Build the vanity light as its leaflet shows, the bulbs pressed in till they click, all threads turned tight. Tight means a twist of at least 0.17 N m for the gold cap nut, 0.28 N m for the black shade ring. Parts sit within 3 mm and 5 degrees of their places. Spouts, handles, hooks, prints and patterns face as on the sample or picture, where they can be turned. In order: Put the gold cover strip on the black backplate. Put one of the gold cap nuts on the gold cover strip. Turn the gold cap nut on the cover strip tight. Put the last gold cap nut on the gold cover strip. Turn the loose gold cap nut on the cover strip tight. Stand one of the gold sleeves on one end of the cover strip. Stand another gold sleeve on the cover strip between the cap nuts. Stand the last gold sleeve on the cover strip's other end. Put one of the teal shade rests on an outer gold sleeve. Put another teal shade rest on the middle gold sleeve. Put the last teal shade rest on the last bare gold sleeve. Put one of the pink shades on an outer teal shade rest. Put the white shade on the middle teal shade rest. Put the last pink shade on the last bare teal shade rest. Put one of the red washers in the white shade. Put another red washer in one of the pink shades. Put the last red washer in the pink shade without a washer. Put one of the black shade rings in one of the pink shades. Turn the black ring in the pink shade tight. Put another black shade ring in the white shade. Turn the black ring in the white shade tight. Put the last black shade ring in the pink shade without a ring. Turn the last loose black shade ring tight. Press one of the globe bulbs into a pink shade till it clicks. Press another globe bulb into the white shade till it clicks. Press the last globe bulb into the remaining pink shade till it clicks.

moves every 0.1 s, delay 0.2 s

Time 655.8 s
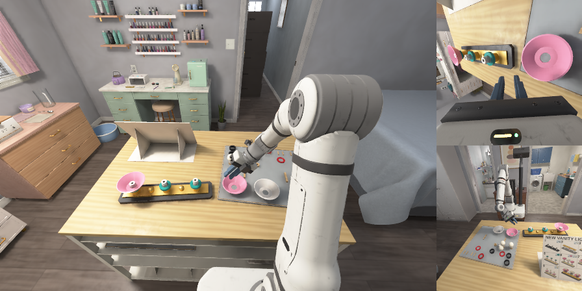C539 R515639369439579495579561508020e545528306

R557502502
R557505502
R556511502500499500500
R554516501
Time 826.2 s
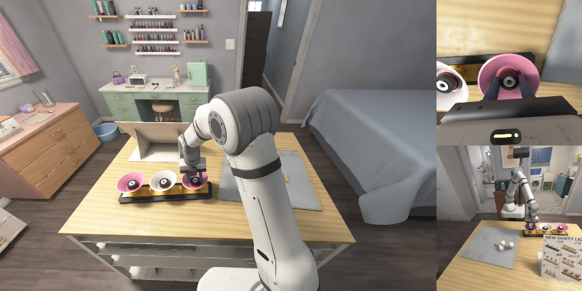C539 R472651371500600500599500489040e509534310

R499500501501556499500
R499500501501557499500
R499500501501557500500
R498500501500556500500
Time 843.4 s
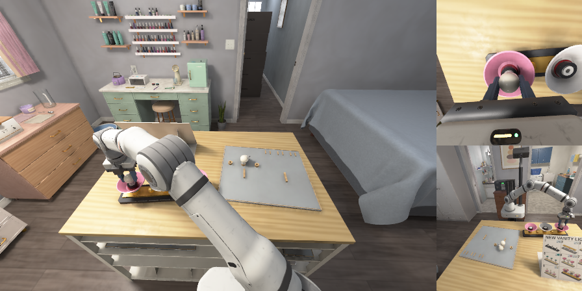C539 R399643366499600501600501507040e471561312

R500498500
R500497500
hold
hold
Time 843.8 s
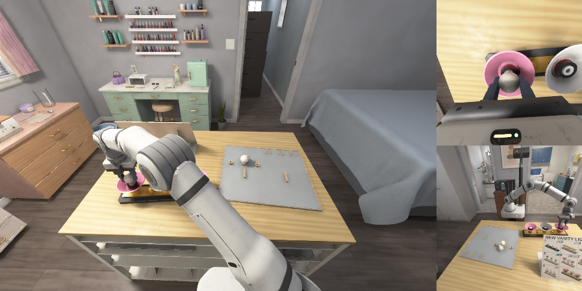C539 R400643365499600500600501507040e473561311

R500497500500501499513
hold
hold
R500499500500500499500
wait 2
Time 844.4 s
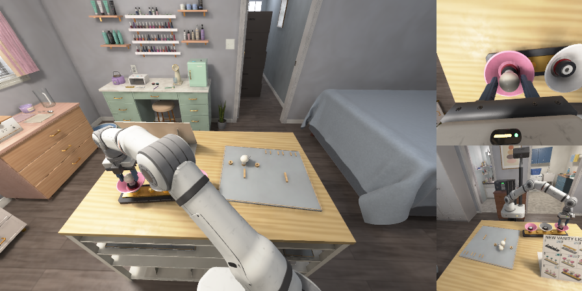C539 R400642365500600500600500506053e472561311

R501495500
R500485500
R503477501500501500500
R509476503500502500500
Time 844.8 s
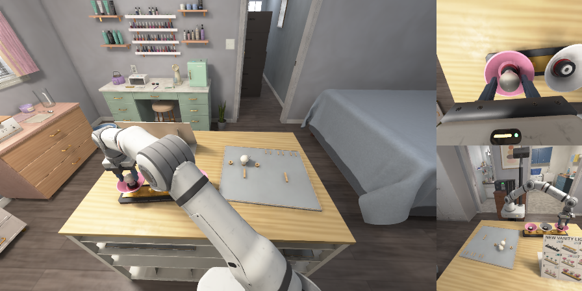C539 R400642365500600500600500507053e472561311

R521478507500504500500
R534480513500506500500
R545484516500508500504
R550490518500509500500
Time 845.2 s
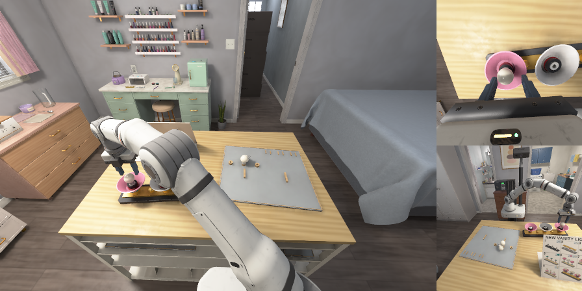C539 R404632367500600500600500503053e476556311

R551495518500509499500
R551497518500509499500
R551499518500508500500
R551500518500508500500
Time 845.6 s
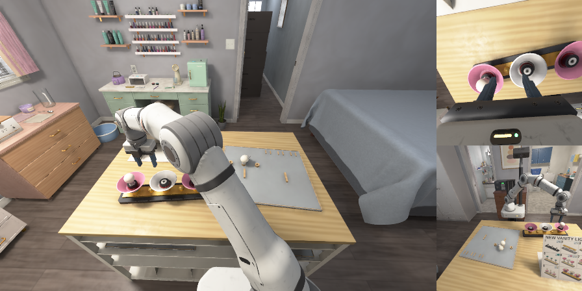C539 R427627375500600500599500489057e491544311

R551500518500509500500
R551499518500509499500
R551499519500508499500
R551500519500508500500
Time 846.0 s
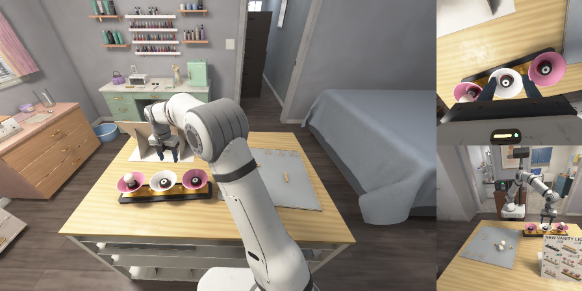C539 R446627382500600500598500479057e500540312

R551500518500508500500
R551499518500509500500
R550500518500509499500
R550500519500508499500
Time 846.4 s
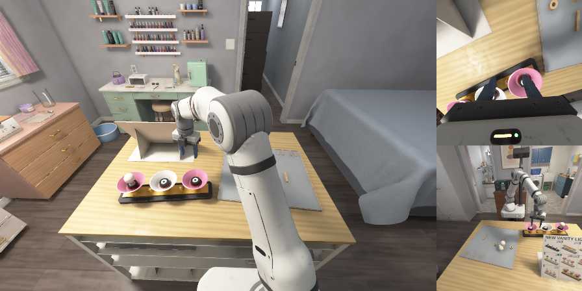C539 R470627391500600500594500465057e512536314

R551500518500508500500
R551500518500509500500
R551502518500509499500
R550506519500508499500
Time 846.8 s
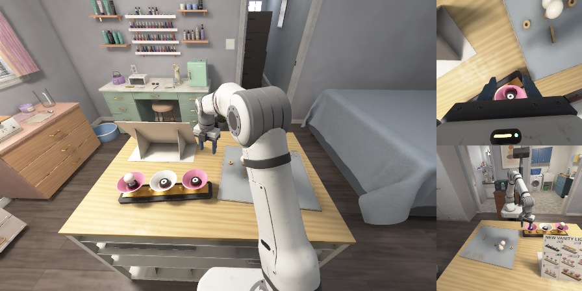C539 R489627398500600500589500455057e519536317

R549511518501509500500
R548517517501509500500
R546522516500509500500
R543527516500508499500
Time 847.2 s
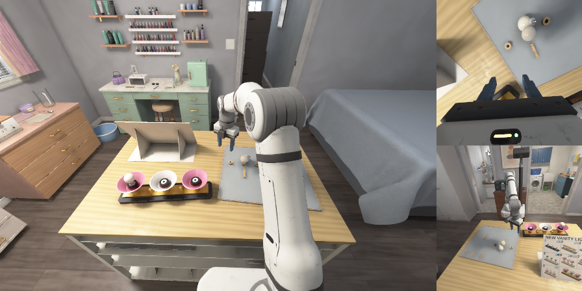C539 R513631407500600500582501442057e529539323

R538528514500508499500
R531524511500507500500
R523517508500505500500
R514510504
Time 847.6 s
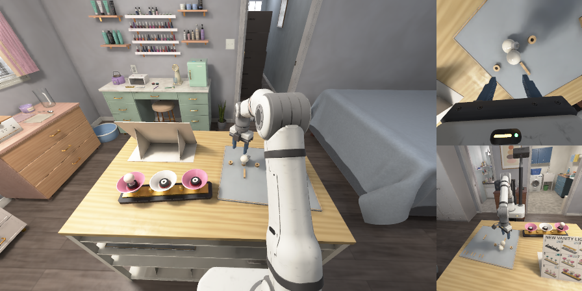C539 R530642414500600500574500433057e536545330

R506505502
hold
hold
hold
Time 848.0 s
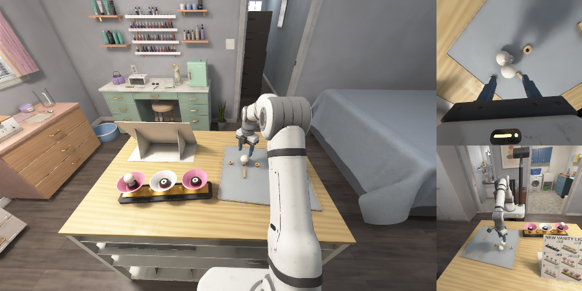C539 R535646415500600500572500431057e538547332

hold
hold
R500511500
R499523501
R499530501500501500500
